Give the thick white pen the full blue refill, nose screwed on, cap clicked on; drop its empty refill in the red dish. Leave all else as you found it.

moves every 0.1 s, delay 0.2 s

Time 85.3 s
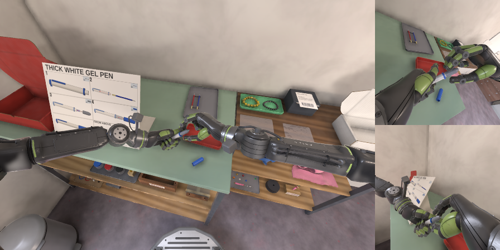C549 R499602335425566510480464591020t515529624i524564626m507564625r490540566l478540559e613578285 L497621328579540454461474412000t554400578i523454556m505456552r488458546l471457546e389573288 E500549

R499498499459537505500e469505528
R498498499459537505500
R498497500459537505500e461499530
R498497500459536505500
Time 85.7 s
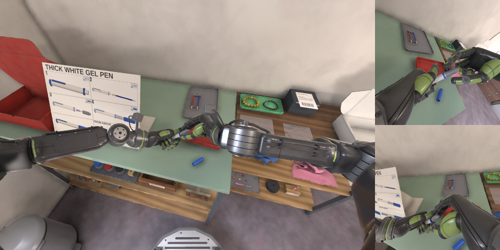C549 R499602335425566510534525591020t515529624i524564626m507564625r490540566l478540559e601580296 L497621328579540454461474412000t554400578i523454556m505456552r488458546l471457546e390572288 E500549

R499497500459536505500
R499498499459537505500e467500516
R499498500459537505500
R499497500468528504500
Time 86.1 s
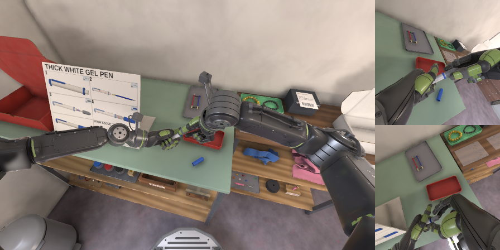C549 R499602334426566510566569531019t515529624i524564626m507564625r490540566l478540559e586581304 L497620328579540454461474412000t554400578i523454556m505456552r488458546l471457546e390572288 E500549

R499498500484513502500
hold
hold
hold
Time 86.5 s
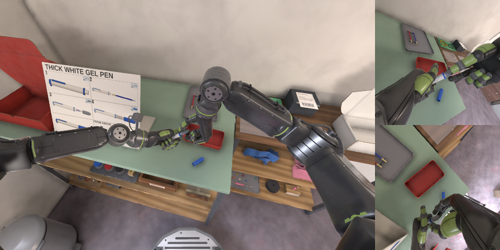C549 R499602334426567509566575492019t515529624i524564626m507564625r490540566l478540559e581582306 L497621328579540454461474412000t554400578i523454556m505456552r488458546l471457546e390572288 E500549

R501498500t500505500i500494500m500495500
R501498500500500501500
Rt500505500i500493500m500495500
R502499499t500505500i500493500m500495500
R503498499t500505500m500495500
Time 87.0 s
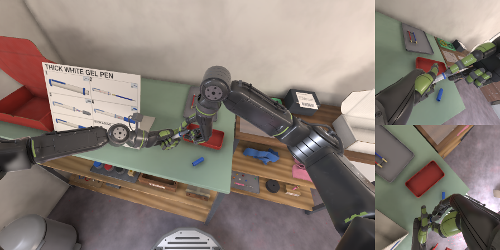C549 R499602335425566509566575493011t515533625i524559626m507559625r490540566l478540559e581582306 L497621328579540454461474412000t554400578i523454556m505456552r488458546l471457546e390572288 E500549

R504496499503497500500t499500500i499499499m500495500
R503496499518485498500t500505498i499495498m500499499
R502497499533471496500t501511497i498492498m499497498r500500499l501500499 Li500499500m500499501r500499502l500500501
R502498498540464495500t501516495i498490497m499495497r500500497l501500497 Lm500499500
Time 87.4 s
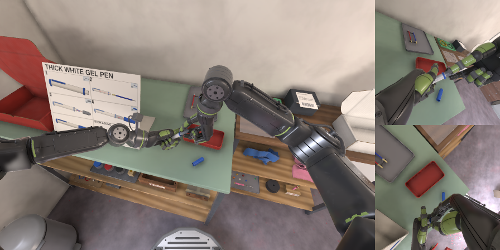C549 R500601335425566509566575499007t515534625i524556626m507555626r490540566l478540559e583581305 L497620328579540454461474412000t554400578i523454556m505456552r488458546l471457546e390572288 E500549

R502498498542463495500t501516494i497489496m499493496
R502498498543463495500t501516495i497489496r500500497l501500498e536500479 Lm500499500l500500501
R502498499543463495500m500492497r500500497l501501498 Lr500499501
R502498499542463495500t501515495l500500498
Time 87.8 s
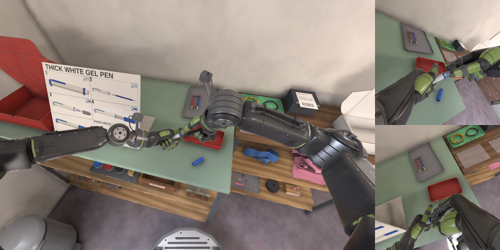C549 R500601335425566509552549570003t515537624i524553626m506556625r490540563l479540556e596581299 L497620328579540454461474412000t554400578i523454557m505456553r488458549l471457547e390572288 E500549

R502498498542463495500i498491497r500500497l500500498e536497470 Li500498499m500498499r500499497l500499499
R501498498543463495500 Ll500499497
R501499498542463495500m500492496r500501497l500501498 Li500499500m500499500r500499500l500500501
R502499498542463495500 Li500499500r500499500l500500501
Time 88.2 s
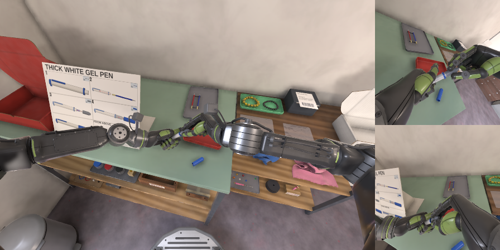C549 R500601335426566509504491600002t515537625i525553626m506556626r490540560l479540554e610580287 L497620328579541454461474412000t554400578i523454556m505456553r488458548l471457548e389572288 E500549

R502499499542462496500 Li500498499m500498499r499499498l499499498
R501499499542462496500r500501499l500501499 Lr499498497
R501499499542462495500
R501499499542463495500e488496516
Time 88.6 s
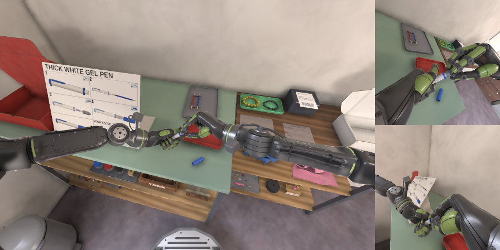C549 R500601335426566509454439564002t515537625i525552626m506556626r490541557l478541552e615576284 L497620328579540454461474411000t554400578i523454556m505456553r488458547l471457547e389572288 E500549

R501499499541463495500i497493497r499501499l500500499
R501500499540463495500
R500499499541462495500
R500498499541462494500 Ll500499499
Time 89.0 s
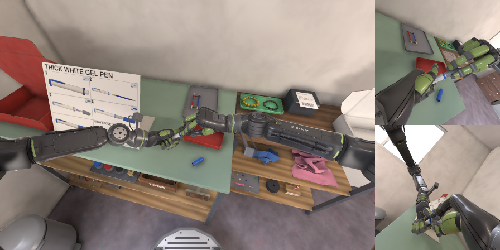C549 R500601335426566510433427486002t515537625i525552626m506556626r490542556l478542551e608574292 L497620328579540454461474412000t554400578i523454556m505456552r487458547l470457546e389572288 E500549

R500498499541463494500
R500498499540463495500 Li500499500m500499500r500499501l500500501
R500498498540463494500
R500498498541463494500 Li500499499m500498500r500499499l500499499
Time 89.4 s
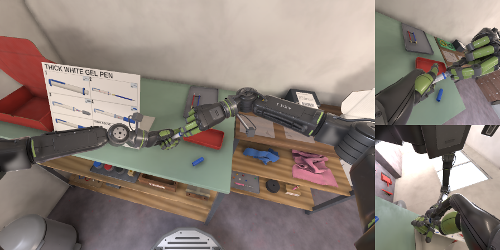C549 R500601335425566510457463418002t515537624i524552626m506556626r490542556l478542551e597568303 L497620328579540454461474412000t554400578i523454556m505456552r487458547l471457545e389572288 E500549

R500498499541463495500
R500498499541464495500t503515495m500491495r500501500 Li500499500m500499501r500499501l500500501
R500498499539467495500 Ll500500501
R500498498524479496500 Li500498499m500498499r500499498l500499499
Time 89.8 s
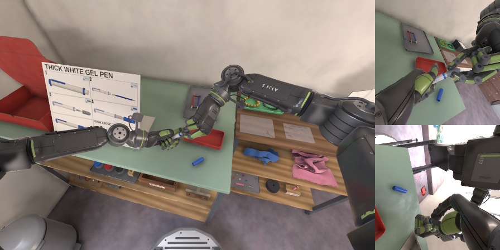C549 R500601335425565509509523403002t515537624i524552626m506556626r490542556l478542551e589559309 L497620328579540454461474412000t554400578i523454556m505456553r487458547l471457545e390572288 E500549

R500499498508492498500
hold
R501499500
hold
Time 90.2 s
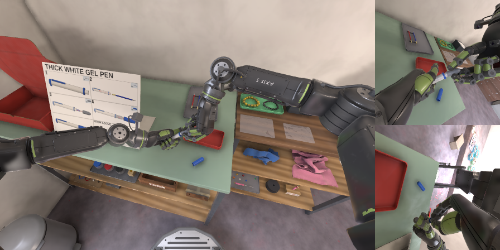C549 R500601335425566509534549420002t515537625i525553626m507556626r490543556l478542551e588555310 L497620328579540454461474412000t554400578i523454556m505456552r487458546l471457545e390572288 E500549

R502497498
R504495498
R507493498
R509492498
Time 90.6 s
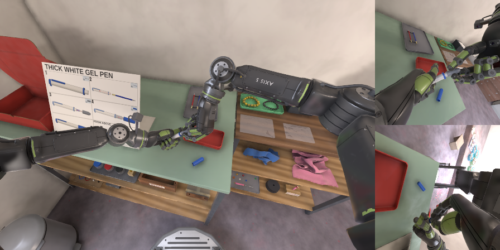C549 R500600335426566509534548419002t515537625i525553626m507556626r490543556l478542551e589555309 L497620328579540454461474412000t554400578i523454556m505456552r487458546l471457545e390572288 E500549

R512490498
R513488497
R513488497
R511489498
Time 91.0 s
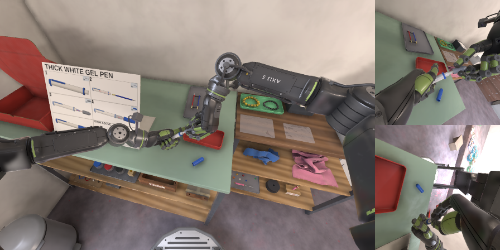C549 R505597334426566509533548419002t515537625i525553626m507556626r490543556l478542551e592553307 L497620328579540454461474412000t554400578i523454556m505456552r487458546l471457545e390572288 E500549

R507493499
hold
hold
hold
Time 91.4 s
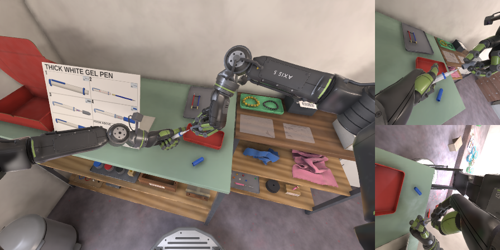C549 R508593334425566509533549419002t515537625i525553626m507556626r490543556l478542551e594552306 L497620328579540454461474412000t554400578i523454556m505456552r487458546l471457545e389572288 E500549

hold
hold
R500499498
hold
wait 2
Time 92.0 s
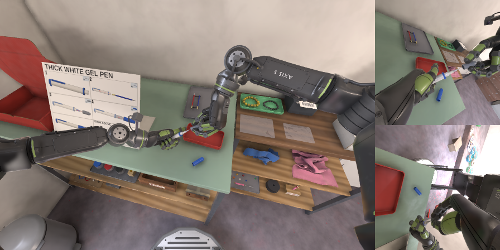C549 R508593334426566509533548419002t515537625i525553626m507556626r490543556l478542551e594552306 L497620328579540454461474412000t554400578i523454556m505456552r487458546l471457545e390572288 E500549

R502503496498505499500
R504506494495509497500t504515495i498493498
R506508492493512495500
R507509492492514494500m499490494
R507510491492516494500e507498496
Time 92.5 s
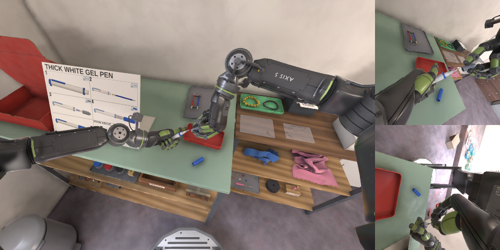C549 R509596332428569512527543414002t516538625i525553626m507556626r490543556l478542551e596553305 L497620328579540454461474412000t554400578i523454556m505456552r487458546l471457545e390572288 E500549

R506510491492516494500
R506510491491515495500t501515495i497492497
R506510491491515495500
R507511491491515494500
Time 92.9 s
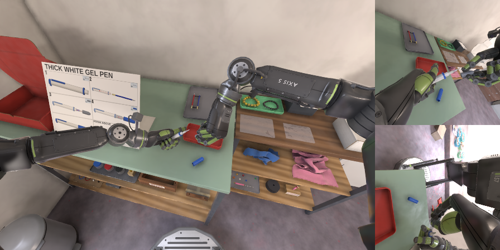C549 R512600329439577519510531405002t518537625i525554627m507555625r490543556l478542551e599553304 L497620328579540454461474412000t554400578i523454556m505456552r487458546l471457545e389572288 E500549

R506510492492515494500
R506510492492515494500
R506510491491515494500t500514495m499491495
R506510491491515495500
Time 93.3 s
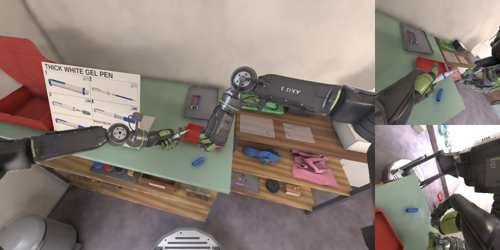C549 R515606326450584521490518402002t517538625i525553626m507555625r490543556l478542551e602554302 L497620328579540454461474412000t554400578i523454556m505456552r487458546l471457545e389572288 E500549

R506511492492515495500
R506511492492515494500
R507510492491516494500
R507510492491516494500
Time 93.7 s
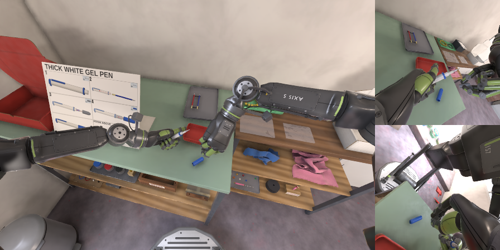C549 R518611323462590519468507405002t517538625i525553626m506555625r490543556l478542551e604555300 L497620328579540454461474412000t554400578i523454556m505456552r487458546l471457545e389572288 E500549

R506510492492515494500
R506511492492515494500
R506511493492515495500
R506510493491515495500
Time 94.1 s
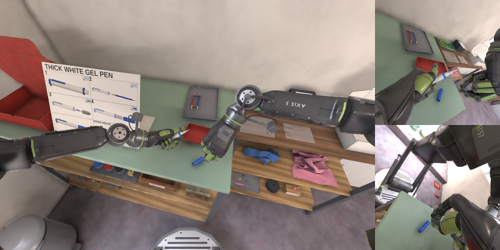C549 R521616320475596515447499415002t517538625i525553626m506555625r490543556l478542551e606555298 L497620328579540454461474412000t554400578i523454556m505456552r487458546l471457545e389572288 E500549

R506510492491515494500t500514495
R506511492492515494500
R506513493493514495500
R504519495494510496500
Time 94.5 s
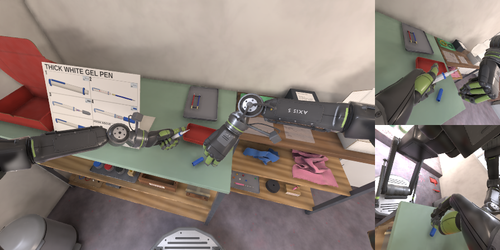C549 R524621317486599506429494430002t516538625i525553626m506555625r490543556l478542551e608556296 L497620328579540454461474412000t554400578i523454556m505456552r487458546l471457545e389572288 E500549

R503524496496506498500e496508502
R501522498499503499500t499510496i498495498m500493496
R500517499
R500512499
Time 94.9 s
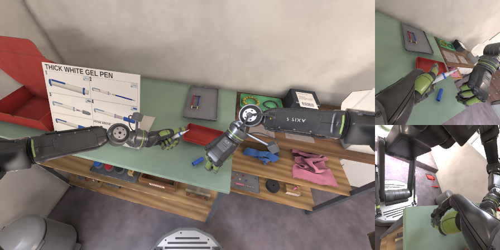C549 R526631315491600500420493441002t516538625i525553626m506555625r490543556l478542551e608560296 L497621328579540454461474412000t554400578i523454556m505456552r487458546l471457545e389572288 E500549

R500507499
hold
hold
R501501499t501513496m499492496
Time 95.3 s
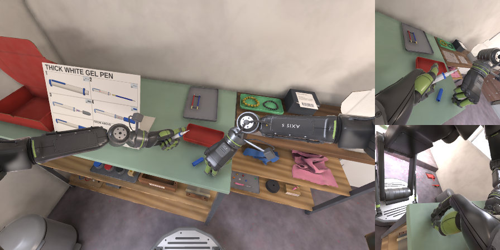C549 R526635315491600500420493441002t515537624i525553626m506556625r490543556l478542551e607562297 L497621328579540454461474412000t554400578i523454556m505456552r487458546l471457545e390573288 E500549

Rt501514495i498494498m499491496
Rt501511497i499495499m500493497 L500499500501500500500
Rt500503499i500498499m500498499 L502497505505500503500
Rt500498500i500501500m501501500 L504496512509500506500
Rt500496500i501506501m500503500 L506494517513499508500
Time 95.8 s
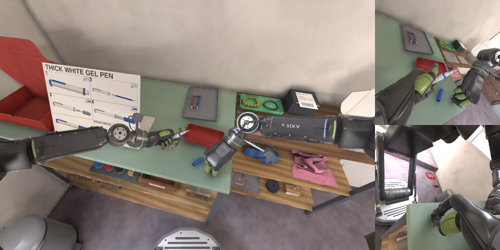C549 R526635315491600501420493441002t515537624i525552626m506556625r490543556l478542551e608562297 L497621329578543455462476411000t554400578i523454556m505456552r487458546l471457545e390572289 E500549

R500500499t500495500i501508501m500505500 L506495518514499509500
R500495499t501490500i500513498m500512500r500499502l501499504 L505495515513499508500i500499500m500499501r500499502l500500501
R500488499t500493500i500516499r500498506l500499503 L503497512510499506500
R500485499t500497500i499511498m500505500r500499504l501498506 L504497508508500504500m500498500r500498499l500499499
